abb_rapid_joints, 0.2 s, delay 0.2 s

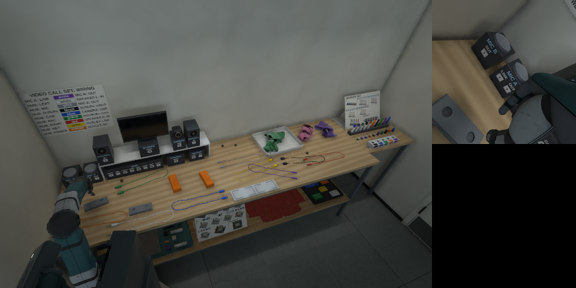R joints 71 10 110 21 -14, 246 -508 133, -12 -9 -99, 51 -86 2, 16, tips 15 25 124, 16 69 125, 6 43 74. Torso joints 475. Base. Camera -416 382 1282, -5 -75 -66, -100 4 3
MoveAbsJ [70.6,10.2,110.0,20.7,-13.9], vmax, fine, tool0;
g_MoveTo 16.3;
Set_thumb [15.1,24.7,124.1];
Set_index [15.7,68.5,125.4];
Set_middle [6.2,43.4,74.5];
Set_torso [474.6];
Set_base [0.0,0.0,0.0];

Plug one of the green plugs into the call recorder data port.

MoveAbsJ [70.5,10.3,110.0,20.7,-13.8], vmax, fine, tool0;
g_MoveTo 16.8;
Set_thumb [15.2,24.1,124.5];
Set_index [15.6,68.7,125.4];
Set_middle [6.2,43.4,74.9];
Set_base [6.0,0.0,-1.3];
